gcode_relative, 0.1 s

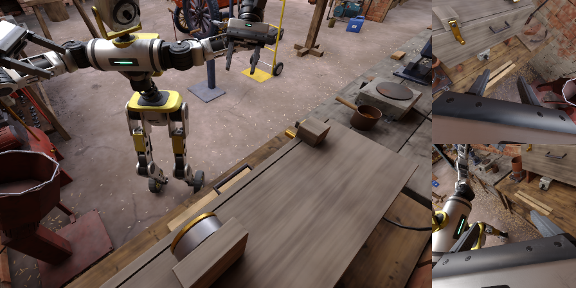R 366 -44 1310, -23 79 -56, 97 22 -10, 110. L 303 458 1268, 73 -15 -67, -10 -99 11, 59. Camera 860 452 1550, -67 -9 -73, -10 99 -3

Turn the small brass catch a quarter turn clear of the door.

T2 G91 G1 X13.0 Y13.1 Z-5.9 A-0.3 B0.6 C4.0 S45.9
